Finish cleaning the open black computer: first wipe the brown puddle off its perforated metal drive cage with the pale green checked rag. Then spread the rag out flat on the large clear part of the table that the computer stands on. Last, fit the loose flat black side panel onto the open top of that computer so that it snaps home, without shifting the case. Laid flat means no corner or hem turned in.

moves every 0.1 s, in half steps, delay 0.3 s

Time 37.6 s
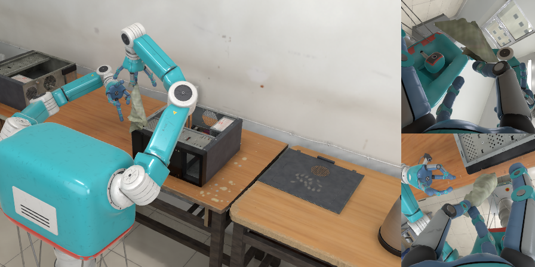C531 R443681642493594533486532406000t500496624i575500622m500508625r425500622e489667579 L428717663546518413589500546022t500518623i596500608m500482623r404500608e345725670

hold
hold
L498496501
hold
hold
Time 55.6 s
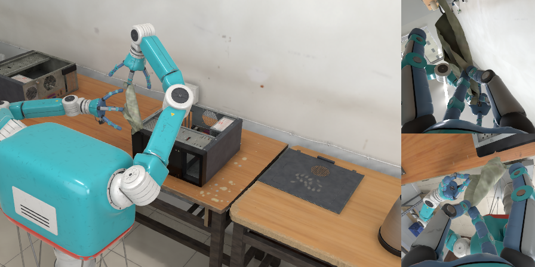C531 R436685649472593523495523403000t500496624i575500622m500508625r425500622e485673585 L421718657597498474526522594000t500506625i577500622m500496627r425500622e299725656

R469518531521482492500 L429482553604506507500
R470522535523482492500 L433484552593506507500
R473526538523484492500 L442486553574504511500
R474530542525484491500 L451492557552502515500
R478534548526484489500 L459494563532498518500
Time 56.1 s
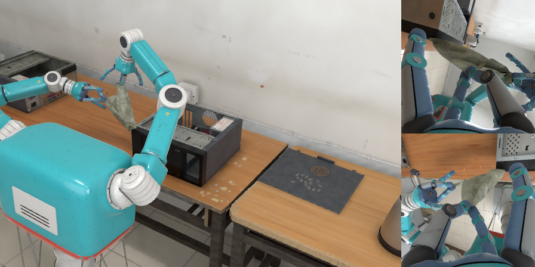C531 R427690658473589536513541410000t500496624i575500622m500508625r425500622e480675587 L402715672594528483532435569000t500505625i577500622m500496627r425500622e288712648

R480538549526484489500 L464496564518496520500
R481542551526486489500 L464498564514496521500
R481544553525486487500 L466500563512494522500
R486544554527486486500 L470502564512494522500
R490544553528488488500e496530509 L475502561512496520500
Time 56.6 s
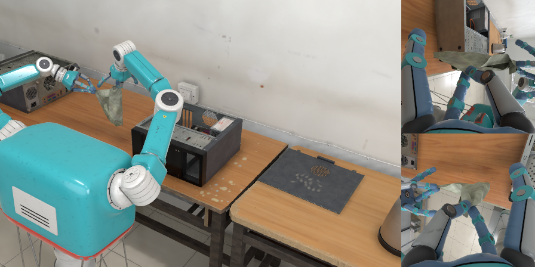C531 R421700672475581553531558425000t500496624i575500622m500508625r425500622e477683591 L390714690588548495544423547000t500505625i577500622m500496627r425500622e289707648

R499544550525490491500e500532508 L487508558511496518500
R506544546523492492500e504534507 L498514552512496513500
R514544544523496494500 L511522547511496511500
R522542544522496496500 L520526544511496509500
R526542543520496497500 L525528545513496509500
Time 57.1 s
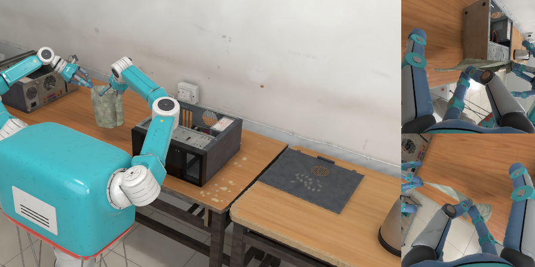C531 R420713687477569569545570445000t500496624i575500622m500508625r425500622e475691594 L385718707578562505555427540000t500505625i577500622m500496627r425500622e296707655

R526542543520498497500 L526528543513498509500
R526540543522498496500 L526528543510498508500
R528542542522498496500 L526528543510496508500
R528542542520498497500 L526528543512496507500
R526542541520498497500e488532503 L524528541510498508500
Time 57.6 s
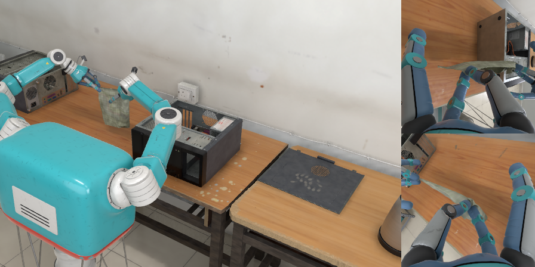C531 R426725700477555580549578461000t500496624i575500622m500508625r425500622e477703595 L392726720572568513561428534000t500505625i577500622m500496627r425500622e307712662

R521532532516498498500e487516504 L520522534508498506500
R515520523512498499500e486508502 L515514523507498504500
R507506511508500498500 L507504511
L501500502
hold
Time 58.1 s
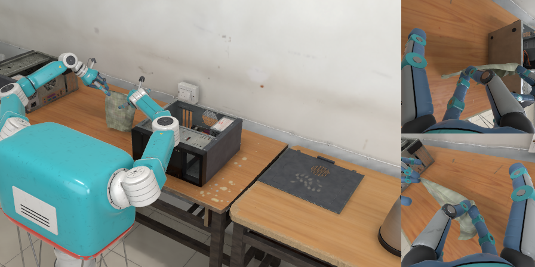C531 R433735710477542588552582475000t500496624i575500622m500508625r425500622e474709596 L398734731568571521564430530000t500505625i577500622m500496627r425500622e317715666

R499498498
hold
hold
hold
hold
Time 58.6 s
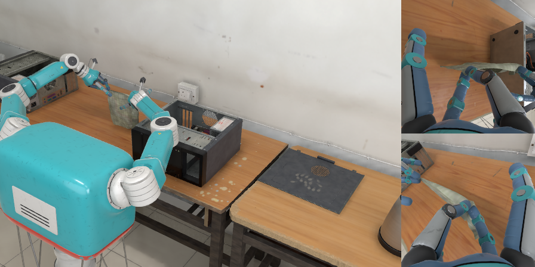C531 R433736710477541588552582476000t500496624i575500622m500508625r425500622e474710596 L398734731568571521564429530000t500505625i577500622m500496627r425500622e317715666

hold
hold
hold
hold
hold
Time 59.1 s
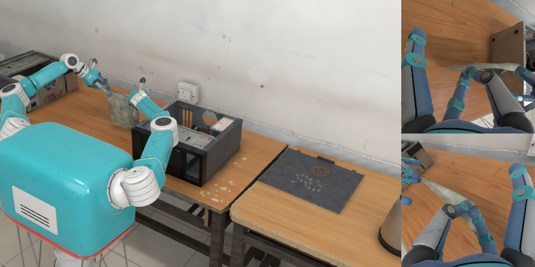C531 R433736710477541588552582475000t500497624i575500622m500508625r425500622e474710596 L398734731568571521564429530000t500505625i577500622m500496627r425500622e317715666

hold
hold
hold
hold
hold
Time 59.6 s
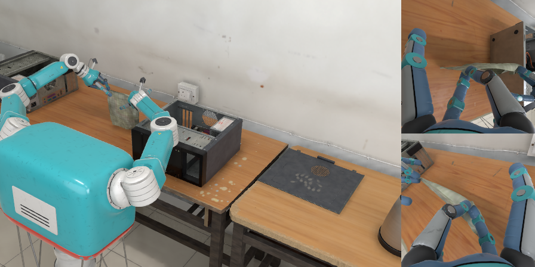C531 R433736710477541588552582475000t500497624i575500622m500508625r425500622e474710596 L398734731568571521564429530000t500505625i577500622m500496627r425500622e317715666

hold
hold
hold
hold
hold
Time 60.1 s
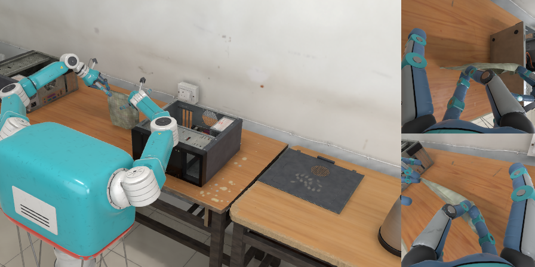C531 R433736710477541588552582475000t500497624i575500622m500508625r425500622e474710596 L398734731568571521564429530000t500505625i577500622m500496627r425500622e317715666

hold
hold
hold
hold
hold
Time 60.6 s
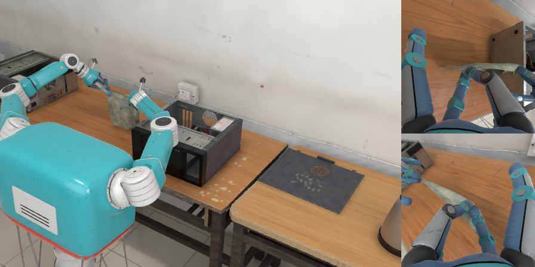C531 R433736710477541588552582476000t500497624i575500622m500508625r425500622e474710596 L398734731568571521564429530000t500505625i577500622m500496627r425500622e317715666

hold
hold
hold
hold
hold
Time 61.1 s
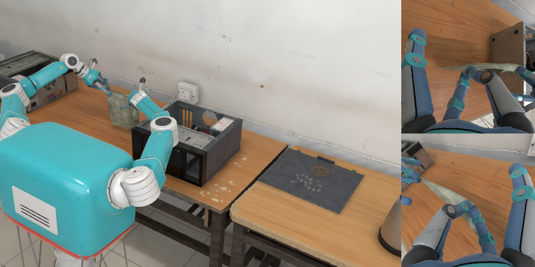C531 R433736710477541588552582475000t500497624i575500622m500508625r425500622e474710596 L398734731568571521564429530000t500505625i577500622m500496627r425500622e317715666

hold
hold
hold
hold
hold
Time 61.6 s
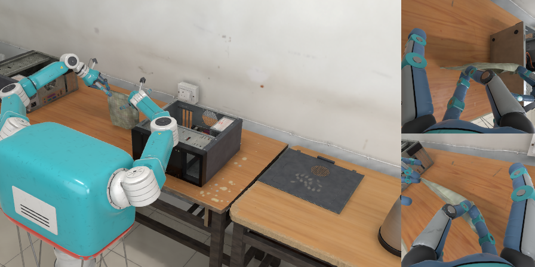C531 R433736710477541588552582475000t500497624i575500622m500508625r425500622e474710596 L398734731568571521564429530000t500505625i577500622m500496627r425500622e317715666

R499506496498500501500 L499506496502498501500
R500516494498502499500e502498499 L500518494503498503500
R500528492495504497500e498496501 L499530490503498503500
R499534490493504496500 L499536488505498503500
R493536483490502494500 L493534483504498505500
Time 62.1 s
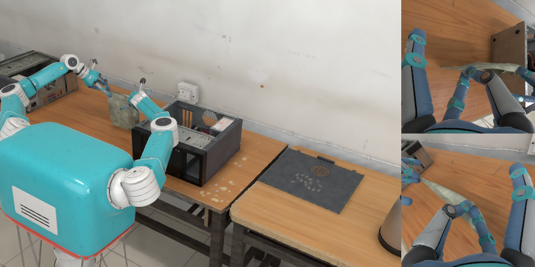C531 R433738710478542588552581474000t500497624i575500622m500508625r425500622e474710596 L399736731567571523565430529000t500505625i577500622m500496627r425500622e316715666

R487530477488502495500 L487530477
R482524472486504495500 L481526470501500504500
R474520468484504494500 L476522467499500504500
R471516464484504494500 L473518464497500505500
R471514462487504497500 L471514462497500505500
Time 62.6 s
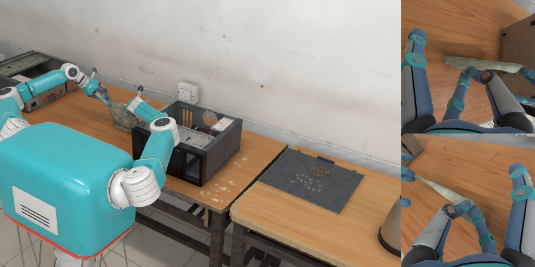C531 R431748705482552584555576465000t500497624i575500622m500508625r425500622e474710596 L396746726563573525567432528000t500505625i577500622m500496627r425500622e310718663

R468512461491504498500 L469514463498500507500
R468512461495506495500 L471514462498500507500
R469516463500506494500 L471514462498500507500
R468520465506508492500 L470516465496500507500
R470522467509508493500 L473520468496500507500
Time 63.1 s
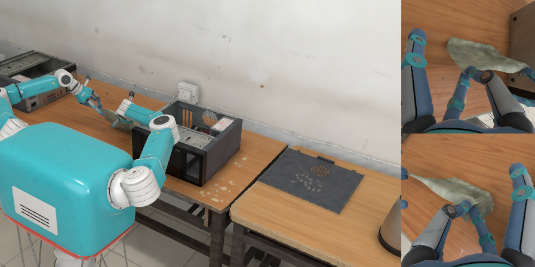C531 R423753695488561578556569455000t500497624i575500622m500508625r425500622e474708596 L388751716559577524571436530000t500505625i577500622m500496627r425500622e300715658

R471524469507506496500e498532499 L473524470496500507500
R473528470506506500500 L475528470498502507500
R475532470507506504500 L477532471498502507500
R475536470504504507500 L476534471498500507500
R477538471497502511500 L477534471498500507500
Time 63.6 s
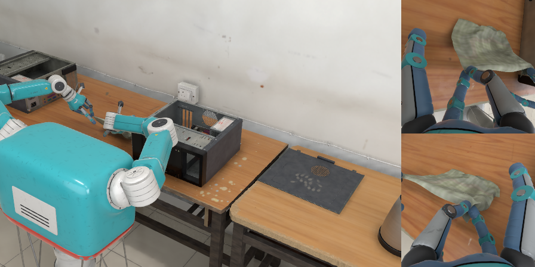C531 R415760686496556583556570455000t500497624i575500622m500508625r425500622e472713597 L381758707554582521575442531000t500505625i577500622m500496627r425500622e293712653

R480534472492502515500 L478534473497500505500
R480532472486504516500 L480534472497500505500
R480530474480504518500 L480532472498500507500
R483528476476502519500 L480528474498500507500
R483522478476504519500 L483524476498500507500
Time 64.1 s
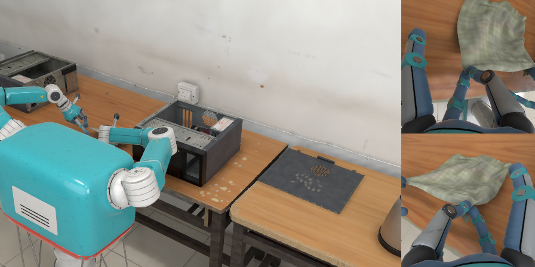C531 R409770678492559580546574450000t500497624i575500622m500508625r425500622e472721596 L375769699549585519578447533000t500505625i577500622m500496627r425500622e289710649

R484518480476506519500 L483518478498500507500
R486516481478506517500 L484516480497500505500
R489512484481506515500 L489514482497500505500
R493514491486504510500 L493516489497500505500
R499516498493504504500 L497518497497500505500
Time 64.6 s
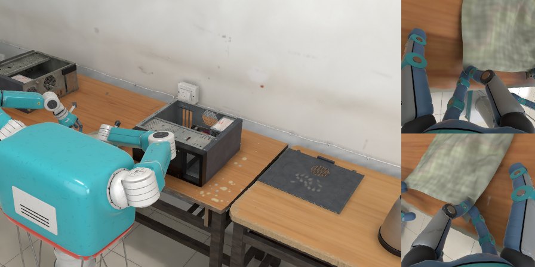C531 R405777672484573566531567433000t500497624i575500622m500509625r425500622e472724595 L370776693544588517581453534000t500505625i577500622m500496627r425500622e287709647

R500514500497504503500 L500514500
R500508500 L501508502
R500502500 L500502500
hold
hold
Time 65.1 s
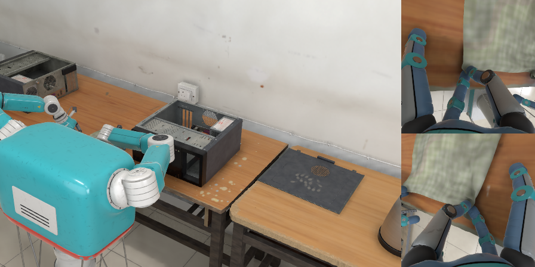C531 R404781671482577561524564427000t500497624i575500622m500508625r425500622e471727595 L369780692541590516583456535000t500505625i577500622m500496627r425500622e288711648

Lm500522488
hold
hold
hold
hold
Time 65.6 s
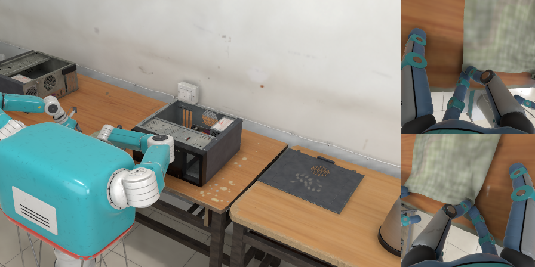C531 R404781671482577561524564427000t500497624i575500622m500508625r425500622e471727595 L369781692541590516583456535000t500505625i577500622m500495627r425500622e288712648

hold
hold
hold
hold
hold
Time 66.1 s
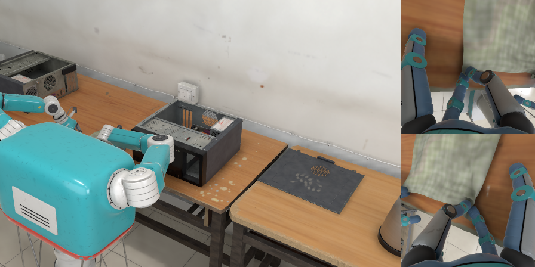C531 R404781671482577561524564427000t500496624i575500622m500508625r425500622e471727595 L369780692541590516583456535000t500504624i577500622m500495627r425500622e288712648

hold
hold
hold
hold
hold
